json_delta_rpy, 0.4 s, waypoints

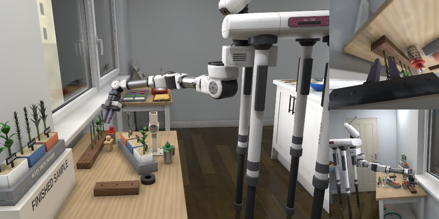R 883 -215 88, 19 54 -82, -95 33 -1, 20. Base. Camera 319 1207 539, 15 -96 -25, -99 -15 -3

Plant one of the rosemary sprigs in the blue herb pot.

{"arm": {"position": {"x": 8.0, "y": 22.9, "z": -33.1}, "rotation": {"roll": 0.0, "pitch": 0.0, "yaw": 0.1}}, "base": {"forward": 0.1, "left": 0.0, "turn_left": 0.0}}
